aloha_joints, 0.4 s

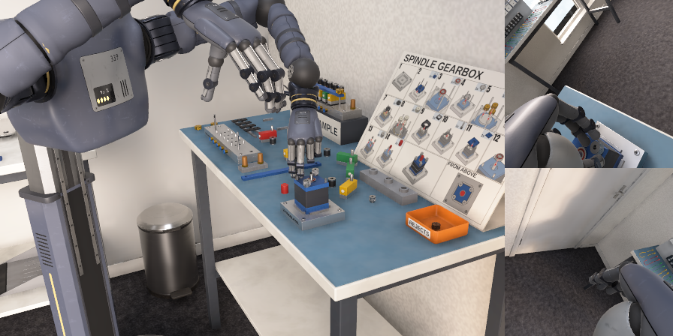R joints 99 43 -67 103 -109 97 -126, 559 -183 384, 0 0 -100, 100 0 0, 96, tips 15 -12 123, 21 106 124, 4 106 125, -13 107 122, -28 104 102. L joints 107 60 -126 113 107 -33 -28, 466 193 111, 0 1 -100, -39 92 1, 17, tips 15 -31 124, 24 -62 125, 6 -63 125, -10 -40 66, -21 -39 59. Torso joints 746. Base. Camera 939 -806 575, -47 80 -38, 87 49 -5
[1.863, 1.047, -2.193, 1.980, 1.866, -0.582, -0.489, 0.17, 0.015, -0.031, 0.124, 0.024, -0.062, 0.125, 0.006, -0.063, 0.125, -0.010, -0.040, 0.066, -0.021, -0.039, 0.059, 1.736, 0.754, -1.173, 1.792, -1.895, 1.696, -2.193, 1.00, 0.015, -0.012, 0.123, 0.021, 0.106, 0.124, 0.004, 0.106, 0.125, -0.013, 0.107, 0.122, -0.028, 0.104, 0.102, 0.746, 0.000, 0.000, 0.000]

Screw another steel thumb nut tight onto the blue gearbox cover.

[1.788, 1.104, -2.110, 2.152, 1.132, -0.642, 0.537, 0.18, 0.015, -0.031, 0.124, 0.024, -0.062, 0.125, 0.007, -0.063, 0.126, -0.010, -0.040, 0.066, -0.021, -0.040, 0.059, 1.733, 0.756, -1.174, 1.796, -1.897, 1.694, -2.191, 1.00, 0.015, -0.012, 0.123, 0.021, 0.106, 0.124, 0.004, 0.106, 0.125, -0.013, 0.107, 0.122, -0.028, 0.104, 0.102, 0.747, 0.000, 0.000, 0.000]
